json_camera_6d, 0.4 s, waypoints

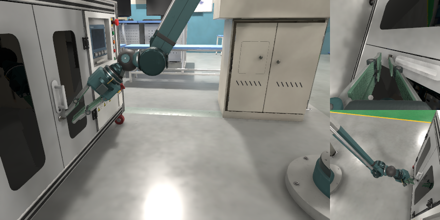R -364 13 886, -73 68 8, -64 -63 -45, 25. Camera 713, 0 -93 -36
{"arm": {"position": [-0.364, 0.013, 0.886], "rotation": [0.252, 0.379, -0.890, -0.636, -0.629, -0.448], "gripper": 0.025}}

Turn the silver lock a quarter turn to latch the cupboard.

{"arm": {"position": [-0.327, -0.032, 0.884], "rotation": [0.251, 0.385, -0.888, -0.637, -0.625, -0.451], "gripper": 0.025}}
